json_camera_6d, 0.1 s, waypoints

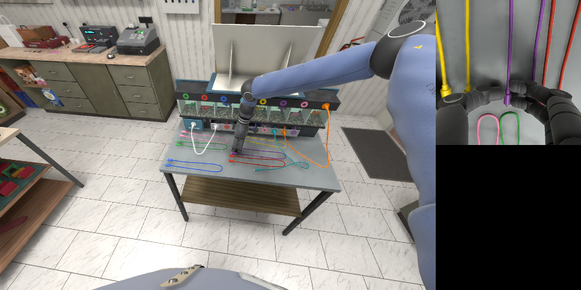R 108 14 945, -12 74 66, -20 63 -75, 7, tips 0 -17 159, 15 10 160, -15 14 160. Base. Camera 707, 0 -68 -73
{"arm": {"position": [0.108, 0.014, 0.945], "rotation": [0.972, 0.226, -0.070, -0.201, 0.634, -0.747], "gripper": 0.007, "thumb": [0.000, -0.017, 0.159], "index": [0.015, 0.010, 0.160], "middle": [-0.015, 0.014, 0.160]}, "base": [0.000, 0.000, 0.000]}

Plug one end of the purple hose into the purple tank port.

{"arm": {"position": [0.108, 0.014, 0.945], "rotation": [0.971, 0.228, -0.070, -0.203, 0.638, -0.743], "gripper": 0.005, "thumb": [0.000, -0.017, 0.158], "index": [0.015, 0.004, 0.160], "middle": [-0.015, 0.014, 0.160]}, "base": [0.000, 0.000, 0.000]}
